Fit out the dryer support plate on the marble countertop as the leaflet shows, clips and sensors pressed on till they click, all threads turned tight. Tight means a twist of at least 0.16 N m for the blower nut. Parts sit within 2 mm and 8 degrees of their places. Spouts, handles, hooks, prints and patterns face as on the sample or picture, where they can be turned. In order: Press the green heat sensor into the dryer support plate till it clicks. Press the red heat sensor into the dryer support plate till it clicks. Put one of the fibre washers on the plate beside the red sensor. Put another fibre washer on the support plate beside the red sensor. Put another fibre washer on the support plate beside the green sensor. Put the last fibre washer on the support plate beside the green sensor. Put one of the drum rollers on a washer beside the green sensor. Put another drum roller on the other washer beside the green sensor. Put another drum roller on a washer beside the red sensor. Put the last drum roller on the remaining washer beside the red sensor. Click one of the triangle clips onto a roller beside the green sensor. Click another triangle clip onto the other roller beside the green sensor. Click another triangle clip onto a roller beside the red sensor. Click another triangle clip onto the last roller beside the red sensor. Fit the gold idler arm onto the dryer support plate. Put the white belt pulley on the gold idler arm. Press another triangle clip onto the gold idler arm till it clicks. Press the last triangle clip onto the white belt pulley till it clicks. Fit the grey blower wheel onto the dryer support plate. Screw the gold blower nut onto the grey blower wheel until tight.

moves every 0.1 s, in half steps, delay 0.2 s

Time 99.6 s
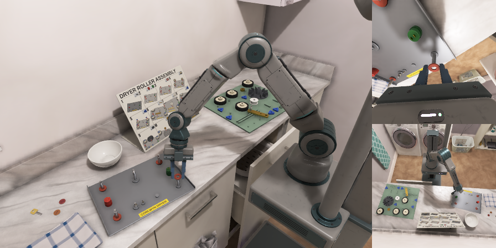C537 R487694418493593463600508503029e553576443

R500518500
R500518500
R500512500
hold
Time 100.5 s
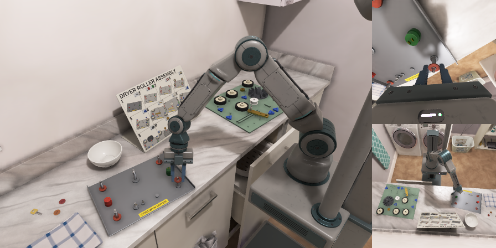C537 R487698418494593464600508504029e551578443

R502524501
R502530501
R502526501
R502520501
R502512501501500498510
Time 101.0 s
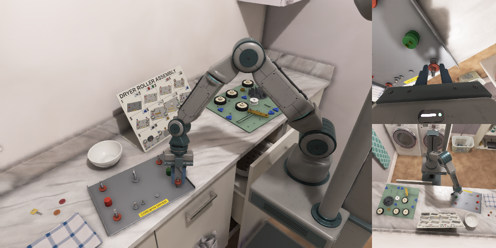C537 R487702418494593463600508504029e549580444

R502506501
hold
hold
hold
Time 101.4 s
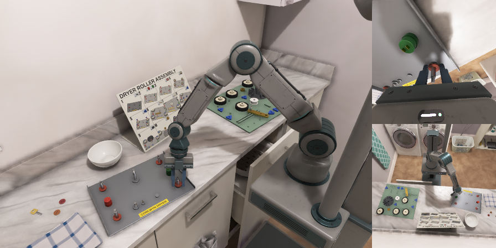C537 R487705418494593464600508503029e547582444

hold
R500500500
hold
hold
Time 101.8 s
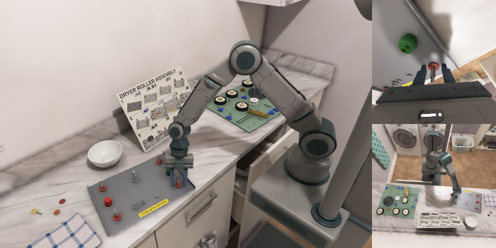C537 R487705418494593464600507503039e547582444

R500478500
R501452503
R510424516
R522418534502500501500
R539440564504500500500
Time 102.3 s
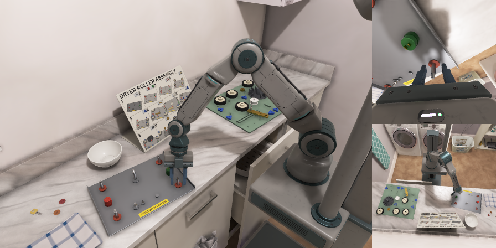C537 R487702419495593464600507503039e549580443

R554474589507500499500
R561496603508500497500
R563500604508500497500
R563500604507498499500
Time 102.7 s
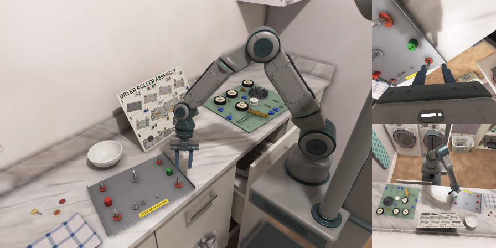C537 R494689430494594467600508504039e560571444

R563500602507498499500
R563500604507500499500
R561500603508500497500
R561500603508498497500
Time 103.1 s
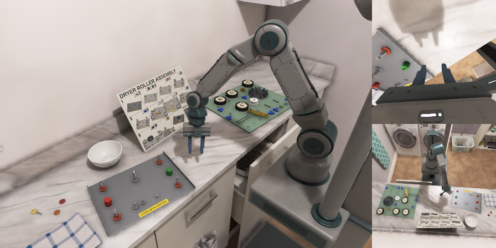C537 R507689451495596471600506505039e568568450

R562500601508498497500
R563500604509500500500
R563500604509500500500
R563500604507500499500
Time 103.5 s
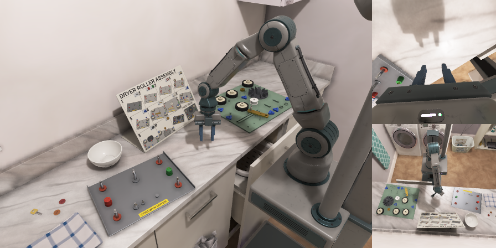C537 R520689472497597476600505506039e574567455

R561500603508500497500
R561500603508500497500
R562500601508498497500e525510538
R561500603507498499500
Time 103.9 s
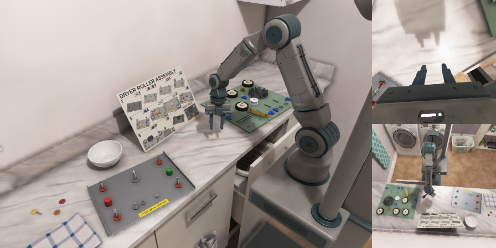C537 R532689494497598482600504506039e578568461

R563500604509500500500
R563500604509500500500
R562500601507500499500
R563500604508500497500
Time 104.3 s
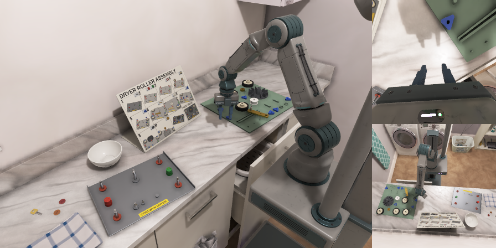C537 R545689515498599487600503507039e583570469

R561500603510500498500
R561500603509498500500
R561500603507498499500
R563500604507500499500
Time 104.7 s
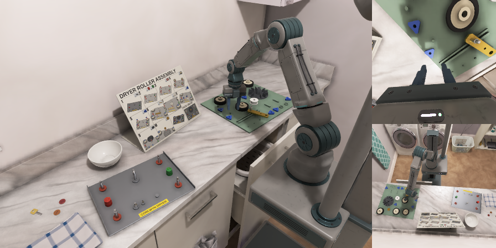C537 R558689536499600493600501507039e587574477

R559502597508500497500
R545514575507500499500
R528526548
R513528524503500499500
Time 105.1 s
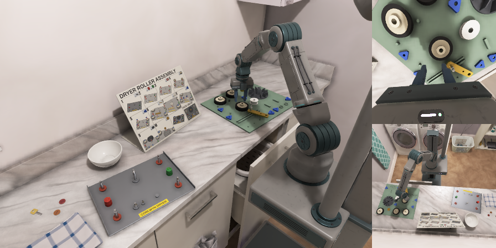C537 R570689556500600497600500508039e591581487

R503520508
hold
hold
hold
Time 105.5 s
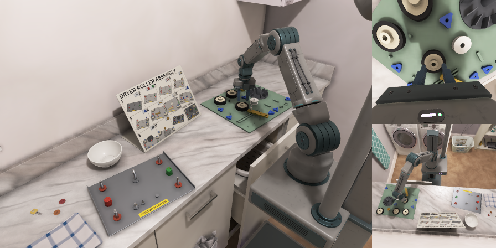C537 R574694563500600499600500508039e592586492

hold
R500500500
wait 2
R501512498
R502522496
R502528496
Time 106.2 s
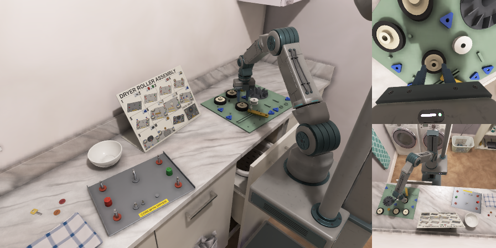C537 R574694563501600500600499508039e592586492

R501524498
R498518499
R498512499
hold
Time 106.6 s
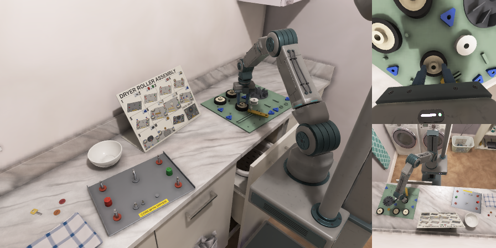C537 R574699563501600500600499508039e591588493

hold
R500500500500500500461
hold
hold
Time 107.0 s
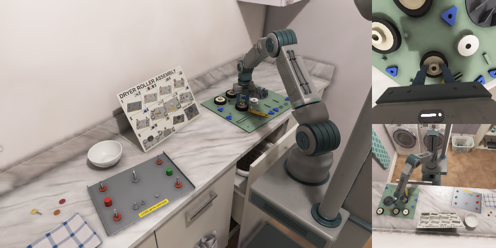C537 R574701563501600500600499508039e591589494

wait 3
R502476501
R499452497
R491422485
R480414467
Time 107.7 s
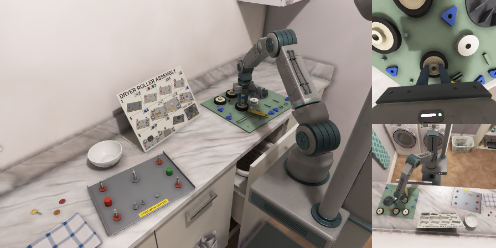C537 R574700563501600499600499508025e591588493

R462436439
R447472414
R438496399
R438500399
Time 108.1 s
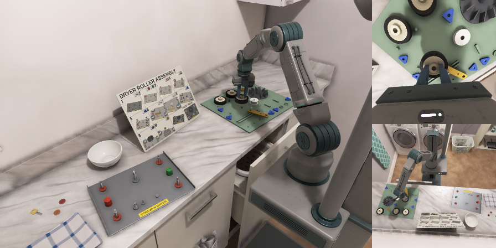C537 R570684556500600500600500508025e591579484

R439500397499500502500
R439498397
R439498397
R438500399500500500500
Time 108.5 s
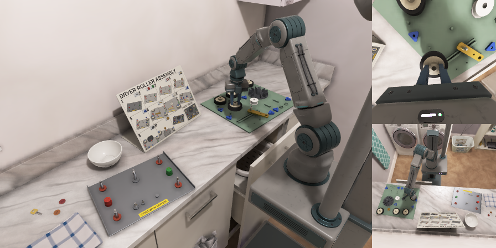C537 R558684536500600500600500508025e587571472

R438500399
R440500400
R440498400
R438500399
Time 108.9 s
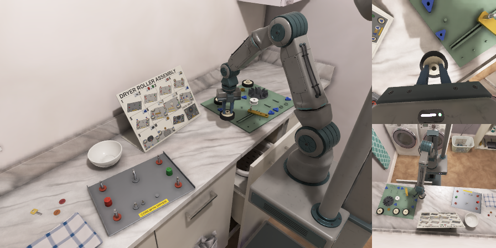C537 R547684518500600500600500508025e583566461

R438498399
R438500399
R438498399
R438500399
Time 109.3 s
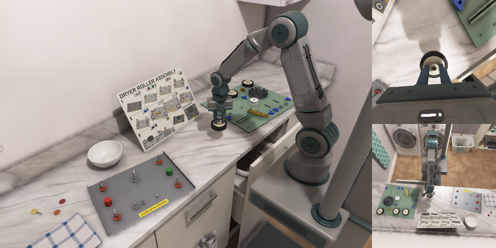C537 R533684494500600500600500508025e579563451

R438498399
R438500399
R438500399
R438500399
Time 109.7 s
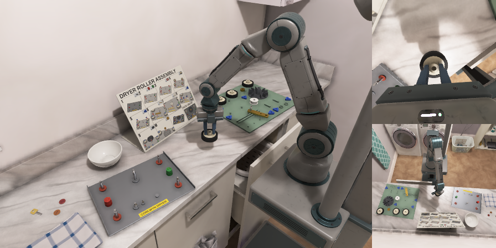C537 R520684473500600500600500508025e575563443

R440498400
R438498399
R438500399
R438500399
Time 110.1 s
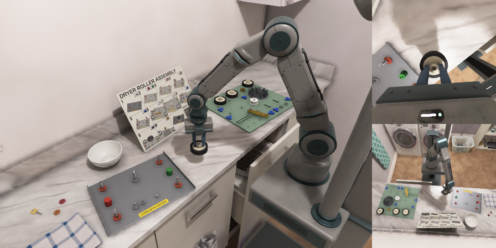C537 R508684453501600500600499508025e569564436

R438498399e464518468
R441498403e463520470
R452506423501500503500
R466512445
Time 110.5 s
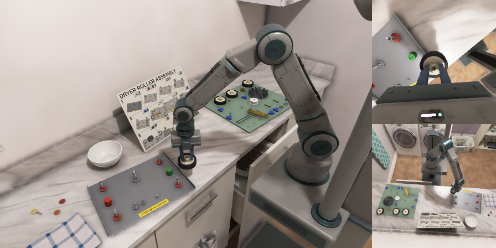C537 R495684432501600500600499508025e562567429

R482512472
R493512490
hold
hold
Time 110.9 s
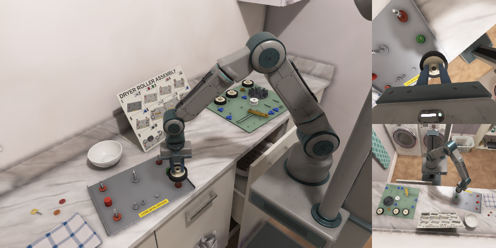C537 R488685419500600500600500508025e556571424

hold
hold
R500500500
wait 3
R501502498
R501506498498500499500
R501512498
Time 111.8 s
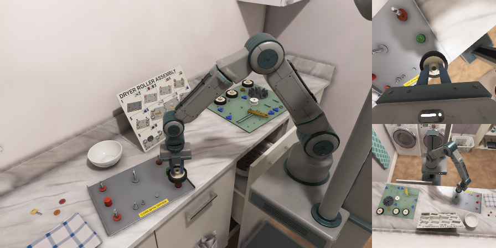C537 R487687419500600500600500508025e555571424

R500516500
R503518499
R502518501
R500512500
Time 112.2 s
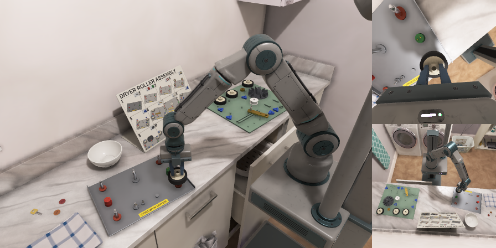C537 R487689419500600499600500508025e554572424

hold
hold
hold
R502512501
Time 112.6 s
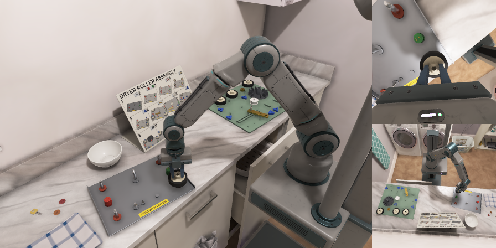C537 R487692419500600499600500508025e553574424

R500524500
R500530500
R500528500
R502520501
R502514501500500500510
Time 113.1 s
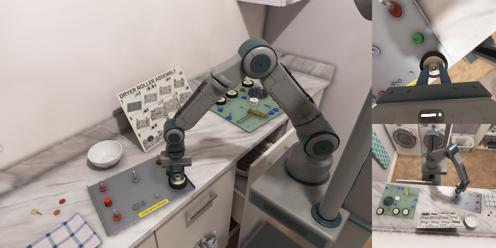C537 R487696419500600499600500508025e551575424

R500506500500498500509
hold
R500500500500500500500
hold
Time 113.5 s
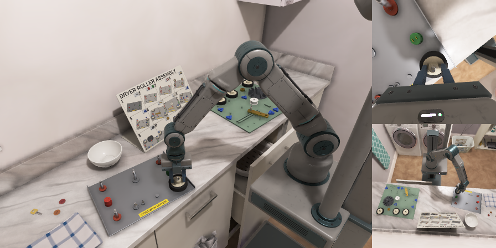C537 R487699419500600499600500508034e549577424

hold
hold
R502476501
R503454508
R513446539500498500500
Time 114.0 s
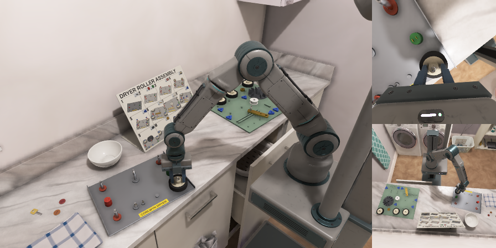C537 R487699419500600499600500508034e549577424

R526458573500496500500
R536476600500494500500
R540490609500494500500
R541498611500492500500
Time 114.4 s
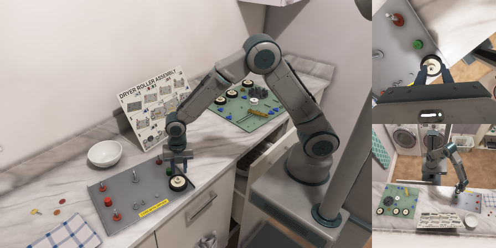C537 R490690426500600499600500510034e555572427

R541500611501492498503
R539500612500494500500
R539500611500494500500
R539500611500494500500
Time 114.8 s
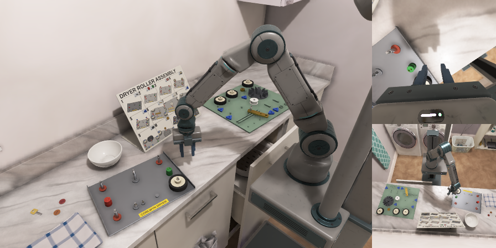C537 R498689448500600499599500515034e561569437

R539500611501492498500
R539500612501492498500
R539502612500494500500
R540500613500494500500
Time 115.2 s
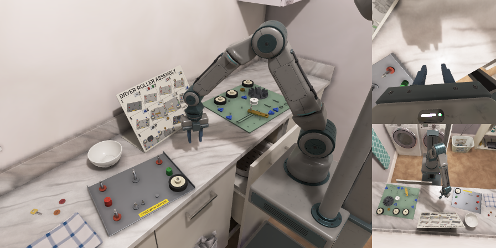C537 R505689468500600499598500518037e565569447

R541500611500494500500e521512556
R539500611500492500500e520516558
R539500611502494501500e519518555
R539500611503494499500e517520554
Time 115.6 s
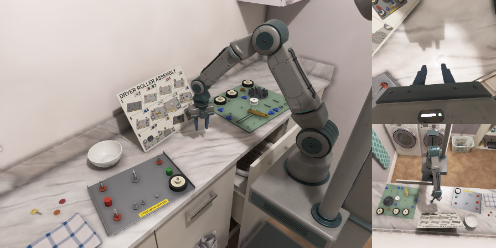C537 R514689494500600499597500524037e569571458

R539500611501494498500e516524556
R539500612500492500500
R539500612500492500500
R539500612500494500500
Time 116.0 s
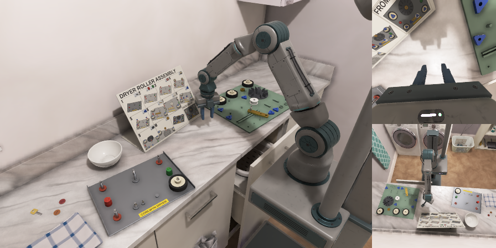C537 R522689517500600499596500529037e573575470

R538500610500494500500
R539500612502494501500
R539500611502492501500
R539500611500492500500
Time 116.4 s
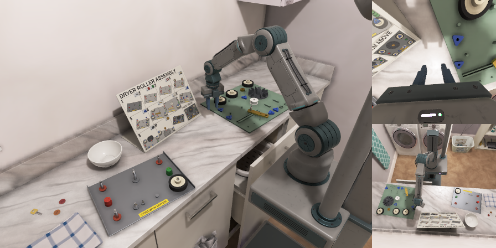C537 R530689540500600499594500533037e576583482

R537500612500494500500
R537500612503494499500
R537504607503494499500
R529516581500494500500
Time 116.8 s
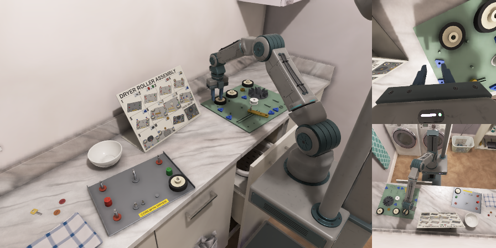C537 R538689563500600499592500538037e579594494

R519528555
R506526525
R502518510
hold
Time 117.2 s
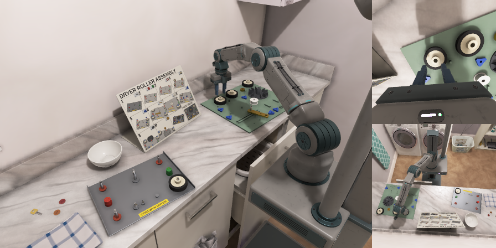C537 R544692580500600499591501542037e581609503

R500502500
hold
hold
hold
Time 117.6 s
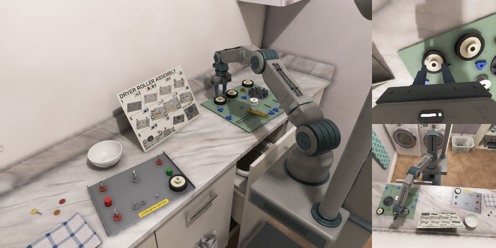C537 R545694581500600499591500542037e581611504

hold
R501512498
R501522498
R501528498
R500524500
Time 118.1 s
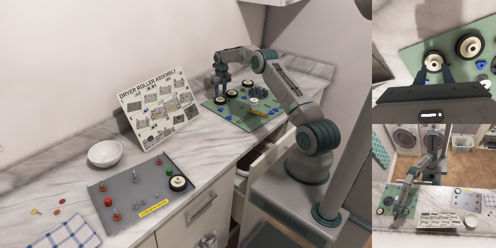C537 R545695581500600500591500541037e580611504

R500518500
R500512500
hold
hold
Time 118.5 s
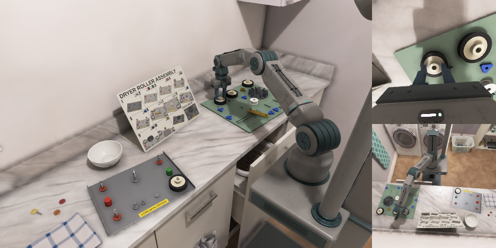C537 R545700581500600499591500541037e580613505

R500500500502500501463
hold
R500498500500500500500
hold
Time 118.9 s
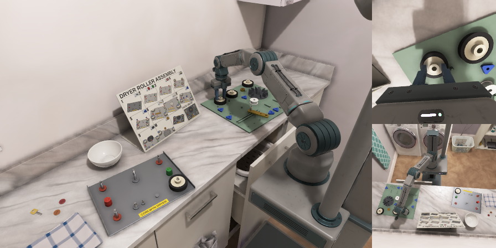C537 R545701581500600500591500541026e580613505

hold
hold
hold
R500478500
R499454497
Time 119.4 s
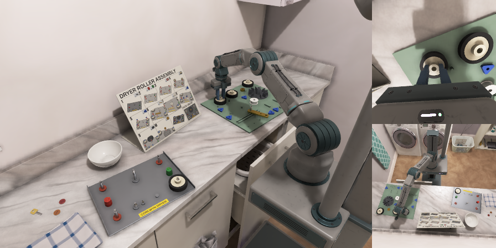C537 R545701581500600500591500541025e580613505

R493424486
R484416468
R463436441500498500500
R448470417
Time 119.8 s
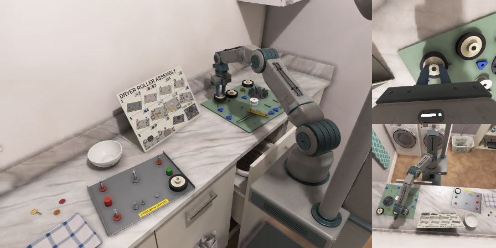C537 R544693580500600500591500541025e581609503

R439492402
R438498401500498500500
R439500402
R439500402500498500500
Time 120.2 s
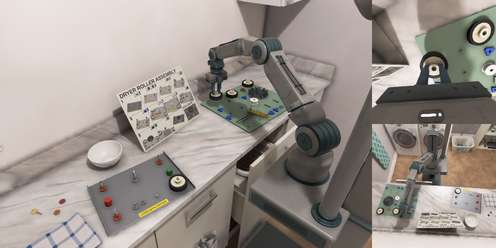C537 R535684565500600500591500542025e578595494

R439498402498498499500
R439498402e481472456
R439500402500498500500
R439500402
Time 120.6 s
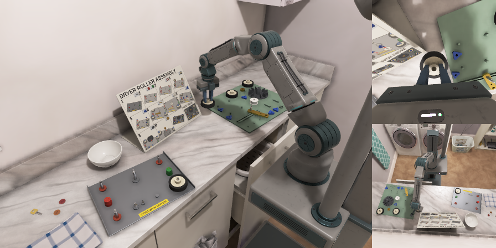C537 R522684545500600500590500544025e572586483

R438498401499496502500
R438498401
R439500402
R439498402500498500500
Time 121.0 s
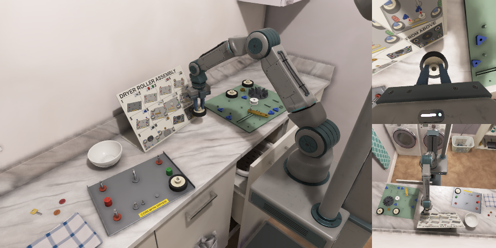C537 R510684525500600500589500545025e568581474

R439498402
R439500404500498500500
R439500404
R437500403500498500500
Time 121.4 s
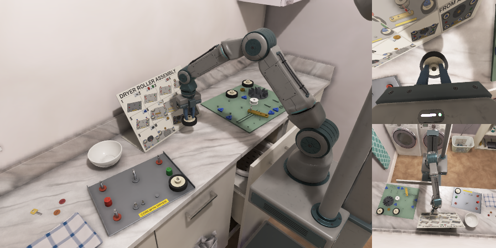C537 R497684505500600500589500546025e562579465

R438498401
R439498402500498500500
R439498402499498502500
R439500402
